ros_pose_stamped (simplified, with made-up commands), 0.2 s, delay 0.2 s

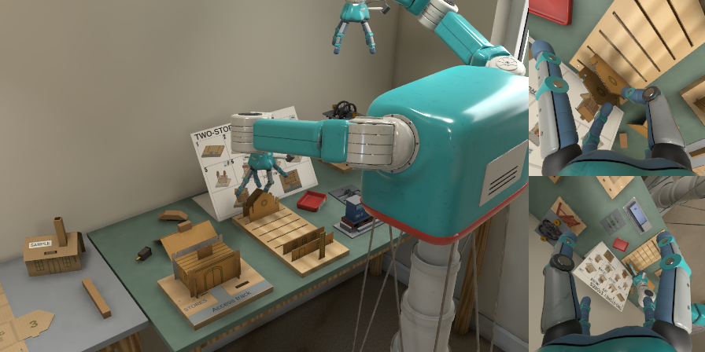R 446 -150 539, 0 0 -100, 0 100 0, 126, tips 0 -73 123, 72 0 123, 0 72 123, -72 0 123. L 537 143 133, 0 0 -100, -100 10 0, 21, tips 0 17 123, 93 0 111, 0 -18 123, -92 0 112. Base. Camera -550 1062 931, 67 -57 -47, -66 -75 -2
right_pose: {position: {x: 0.4458, y: -0.1497, z: 0.5385}, orientation: {x: 0.000, y: -1.000, z: 0.001, w: 0.002}}
right_gripper: {position: 0.1261}
right_thumb: {thumb_x: 0.0000, thumb_y: -0.0726, thumb_z: 0.1232}
right_index: {index_x: 0.0724, index_y: 0.0000, index_z: 0.1233}
right_middle: {middle_x: 0.0000, middle_y: 0.0724, middle_z: 0.1233}
right_ring: {ring_x: -0.0724, ring_y: 0.0000, ring_z: 0.1233}
left_pose: {position: {x: 0.5371, y: 0.1431, z: 0.1330}, orientation: {x: -0.672, y: 0.741, z: 0.001, w: 0.000}}
left_gripper: {position: 0.0213}
left_thumb: {thumb_x: 0.0000, thumb_y: 0.0171, thumb_z: 0.1226}
left_index: {index_x: 0.0932, index_y: 0.0000, index_z: 0.1112}
left_middle: {middle_x: 0.0000, middle_y: -0.0176, middle_z: 0.1232}
left_ring: {ring_x: -0.0921, ring_y: 0.0000, ring_z: 0.1121}
base: {forward: 0.0000, left: 0.0000, turn_left: 0.000}

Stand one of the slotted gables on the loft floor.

right_pose: {position: {x: 0.4456, y: -0.1495, z: 0.5386}, orientation: {x: 0.000, y: -1.000, z: 0.001, w: 0.002}}
right_middle: {middle_x: 0.0000, middle_y: 0.0723, middle_z: 0.1233}
right_ring: {ring_x: -0.0723, ring_y: 0.0000, ring_z: 0.1233}
left_pose: {position: {x: 0.5393, y: 0.1369, z: 0.1204}, orientation: {x: -0.672, y: 0.740, z: -0.001, w: 0.001}}
left_thumb: {thumb_x: 0.0000, thumb_y: 0.0166, thumb_z: 0.1226}
left_index: {index_x: 0.0953, index_y: 0.0000, index_z: 0.1092}
left_middle: {middle_x: 0.0000, middle_y: -0.0181, middle_z: 0.1233}
left_ring: {ring_x: -0.0962, ring_y: 0.0000, ring_z: 0.1079}
